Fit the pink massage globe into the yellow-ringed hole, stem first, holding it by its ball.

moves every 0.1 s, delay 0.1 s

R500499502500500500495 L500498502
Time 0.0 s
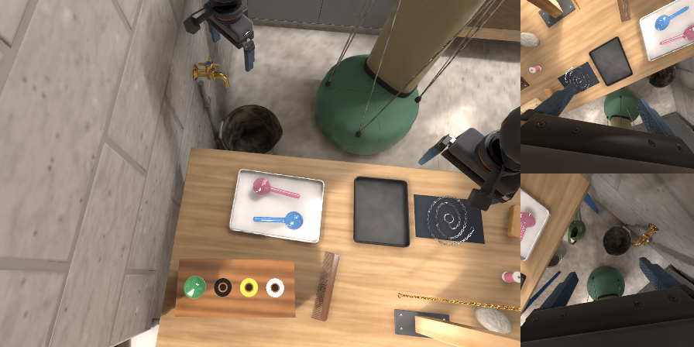C572 R489671387500600500431500572110e482664503 L597652297500600500431500572110e723611296

R501501501499502498500e499498499
R503504500498505495491e496494504
R505506499497508493500e495493506
R507508497496510490495e496494507
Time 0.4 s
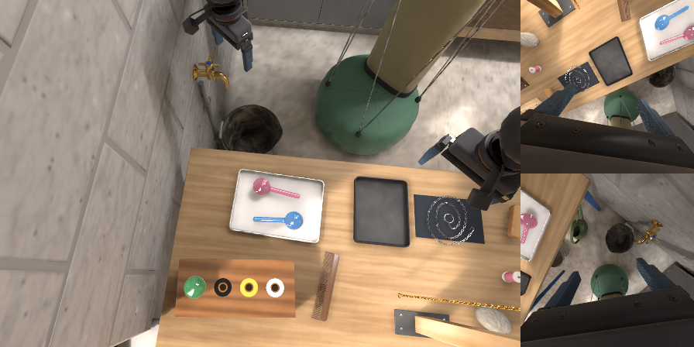C572 R490672387505600498435504576100e482663505 L597652297500600500431500572110e723611296

R507509493495512489500e496494506
R508510489495513488496e497495504
R509509485495513487500e503505497
R508509481495513487495
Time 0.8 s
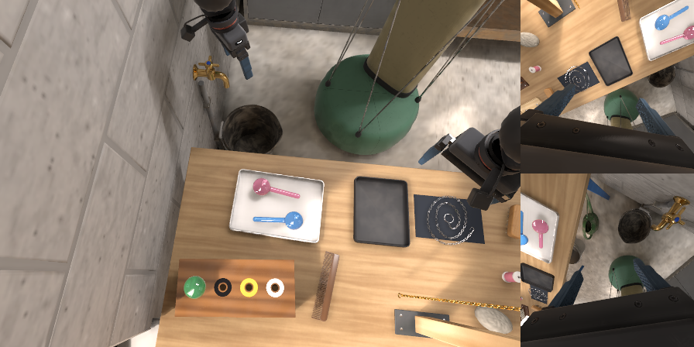C572 R493677382520597490451519585091e480660509 L597652297500600500431500572110e723611296

R509510477496513488500
R509509474497514488495
R509509470497514487500
R509510467498513488495
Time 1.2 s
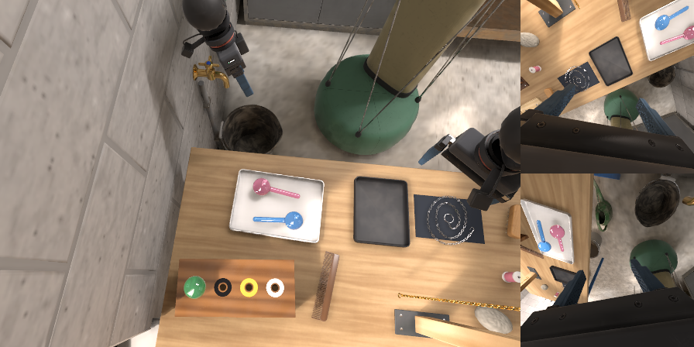C572 R497681371535591479475531592081e485667504 L597652297500600500431500572110e723611296

R509512461498513488500
R508512457499514487500
R508513456500513487500
R509514452501513488500
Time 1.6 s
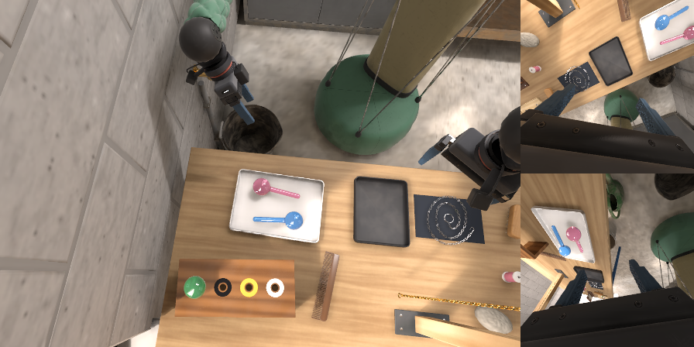C572 R500687353547582469501534594076e492675492 L597652297500600500431500572110e723611296

R510515452502513488500
R510516452503512488500
R510518454505511489500
R511521454507510489500
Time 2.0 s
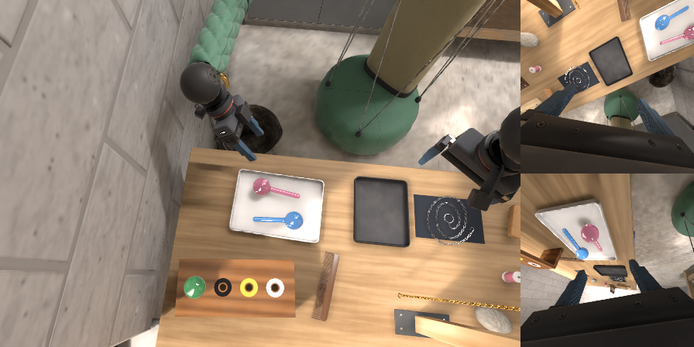C572 R505695331556574464524527593076e501680475 L597652297500600500431500572110e723611296

R511522461509508489500
R510521471510506490500
R508518483510505492500
R507513493508503494500
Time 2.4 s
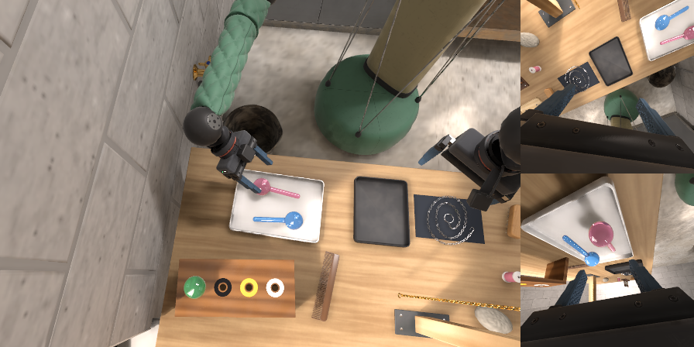C572 R509705315565569468538508592076e509679456 L597652297500600500431500572110e723611296

R504508499505501496500
hold
hold
hold
